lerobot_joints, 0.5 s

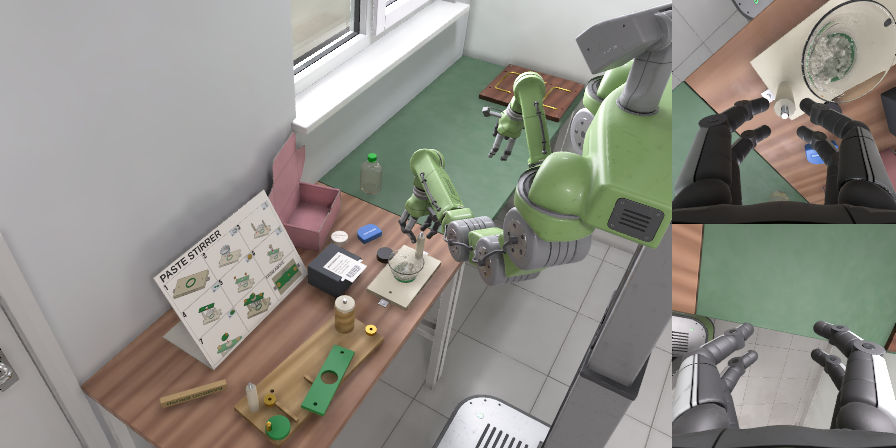R joints 45 -15 56 92 62 -150 89, 386 -501 269, 24 -24 -94, 27 -91 30, 66, tips 19 -41 147, 18 41 147, -18 41 147, -18 -41 146. L joints -44 32 17 47 140 118 59, 476 -180 102, 0 0 -100, 57 82 0, 33, tips 19 25 147, 18 -24 147, -18 -24 146, -18 24 146. Torso joints 781. Base. Camera -28 1017 1275, 41 -62 -67, -83 -56 0
{"right_j1.pos": 44.9, "right_j2.pos": -14.9, "right_j3.pos": 56.4, "right_j4.pos": 91.9, "right_j5.pos": 61.7, "right_j6.pos": -149.6, "right_j7.pos": 88.7, "right_grip.pos": 53, "right_thumb_x.pos": 18.5, "right_thumb_y.pos": -41.1, "right_thumb_z.pos": 146.5, "right_index_x.pos": 18.4, "right_index_y.pos": 41.2, "right_index_z.pos": 146.9, "right_middle_x.pos": -18.4, "right_middle_y.pos": 41.3, "right_middle_z.pos": 146.6, "right_ring_x.pos": -18.4, "right_ring_y.pos": -41.2, "right_ring_z.pos": 146.5, "left_j1.pos": -43.6, "left_j2.pos": 31.6, "left_j3.pos": 16.9, "left_j4.pos": 47.5, "left_j5.pos": 140.2, "left_j6.pos": 118.2, "left_j7.pos": 59.1, "left_grip.pos": 26, "left_thumb_x.pos": 18.8, "left_thumb_y.pos": 24.8, "left_thumb_z.pos": 146.7, "left_index_x.pos": 18.4, "left_index_y.pos": -24.4, "left_index_z.pos": 146.5, "left_middle_x.pos": -18.4, "left_middle_y.pos": -23.6, "left_middle_z.pos": 146.2, "left_ring_x.pos": -18.4, "left_ring_y.pos": 24.1, "left_ring_z.pos": 146.3, "t1.pos": 781.3, "forward.pos": 0.0, "left.pos": 0.0, "turn_left.pos": 0.0}

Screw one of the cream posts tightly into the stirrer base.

{"right_j1.pos": 44.9, "right_j2.pos": -14.8, "right_j3.pos": 56.4, "right_j4.pos": 91.9, "right_j5.pos": 61.7, "right_j6.pos": -149.6, "right_j7.pos": 88.7, "right_grip.pos": 52, "right_thumb_x.pos": 18.5, "right_thumb_y.pos": -41.2, "right_thumb_z.pos": 146.5, "right_index_x.pos": 18.4, "right_index_y.pos": 41.4, "right_index_z.pos": 146.8, "right_middle_x.pos": -18.4, "right_middle_y.pos": 41.6, "right_middle_z.pos": 146.7, "right_ring_x.pos": -18.4, "right_ring_y.pos": -41.5, "right_ring_z.pos": 146.5, "left_j1.pos": -41.9, "left_j2.pos": 29.4, "left_j3.pos": 13.6, "left_j4.pos": 56.0, "left_j5.pos": 137.8, "left_j6.pos": 122.7, "left_j7.pos": 124.9, "left_grip.pos": 26, "left_thumb_x.pos": 18.9, "left_thumb_y.pos": 24.8, "left_thumb_z.pos": 146.7, "left_index_x.pos": 18.4, "left_index_y.pos": -24.7, "left_index_z.pos": 146.7, "left_middle_x.pos": -18.4, "left_middle_y.pos": -23.2, "left_middle_z.pos": 146.1, "left_ring_x.pos": -18.4, "left_ring_y.pos": 23.9, "left_ring_z.pos": 146.4, "t1.pos": 781.3, "forward.pos": 0.0, "left.pos": 0.0, "turn_left.pos": 0.0}
